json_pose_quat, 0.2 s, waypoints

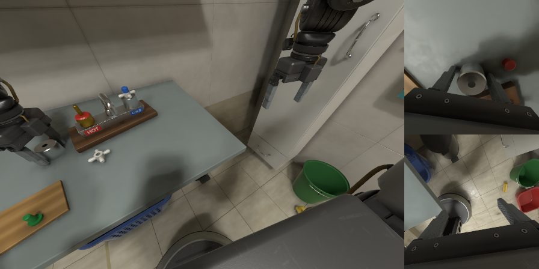R 400 -377 118, 0 0 -100, 0 -100 0, 110. L 508 335 15, 0 -1 -100, 97 -22 0, 69. Base. Head -18 45. Camera 127 -25 343, 67 -22 -71, -31 -95 0
{"right": {"position": [0.400, -0.377, 0.118], "rotation": [0.000, -1.000, 0.000, 0.000], "gripper": 0.110}, "left": {"position": [0.508, 0.335, 0.015], "rotation": [0.003, 0.782, 0.623, -0.002], "gripper": 0.069}, "base": [0.000, 0.000, 0.000], "head": [-0.313, 0.794]}

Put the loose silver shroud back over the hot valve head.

{"left": {"rotation": [0.004, 0.782, 0.623, -0.001], "gripper": 0.038}}
